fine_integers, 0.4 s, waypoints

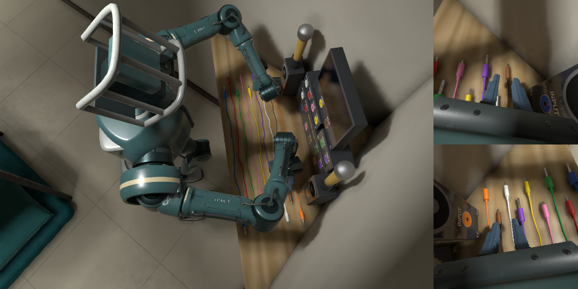R 473 -192 858, 4 -62 -79, -100 -7 1, 24. L 472 300 854, 11 73 -67, 99 -15 0, 24. Base. Camera 247 -410 1981, -1 35 -94, 99 -10 -5
47297,-19199,85806,19098,-17735,6553,2359,47195,30014,85369,-18722,-16098,-8250,2439,0,0,0

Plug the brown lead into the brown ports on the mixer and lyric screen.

49328,-21420,82125,17208,-16813,7929,2359,48451,33344,82091,-18323,-16045,-8530,2439,-5,0,0
